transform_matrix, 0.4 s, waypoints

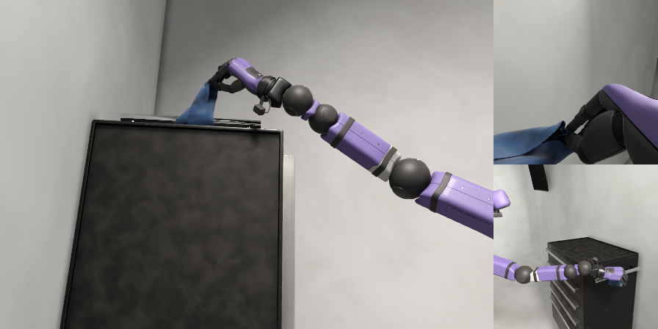R 776 -441 913, 73 -2 -68, 43 -76 48, 0, tips 15 43 122, 22 54 121, 2 48 122, -12 48 119, -28 50 106. Camera 737 280 2152, -4 -37 -93, -100 -3 6
matrix: 0.528 0.430 0.733 0.776 0.645 -0.764 -0.017 -0.441 0.553 0.481 -0.680 0.913; gripper: 0.000; thumb: 0.015 0.043 0.122; index: 0.022 0.054 0.121; middle: 0.002 0.048 0.122; ring: -0.012 0.048 0.119; little: -0.028 0.050 0.106

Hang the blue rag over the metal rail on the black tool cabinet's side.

matrix: 0.469 0.418 0.778 0.768 0.551 -0.827 0.112 -0.421 0.690 0.376 -0.619 0.861; gripper: 0.001; thumb: 0.020 0.075 0.101; index: 0.020 0.035 0.112; middle: 0.005 0.040 0.118; ring: -0.013 0.048 0.119
